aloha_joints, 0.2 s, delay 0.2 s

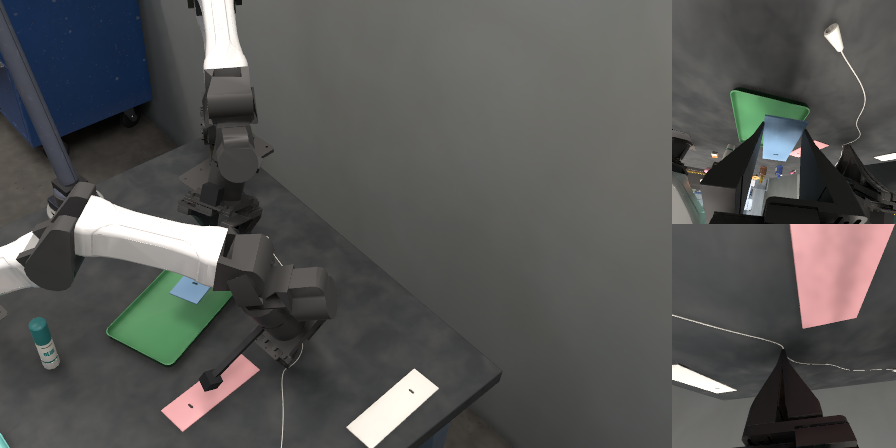R joints 34 59 41 63 69 -50, 492 31 14, 3 45 -89, -100 5 -1, 0. L joints 37 -8 124 42 74 -34, 276 109 74, 12 -43 -89, 96 28 0, 49. Camera 993 -470 997, -46 55 -69, 74 67 4
[0.645, -0.136, 2.157, 0.740, 1.295, -0.587, 0.65, 0.601, 1.034, 0.708, 1.102, 1.211, -0.867, 0.00]

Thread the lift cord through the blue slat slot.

[0.645, -0.136, 2.157, 0.740, 1.295, -0.587, 0.52, 0.601, 1.047, 0.609, 1.180, 1.214, -0.867, 0.00]
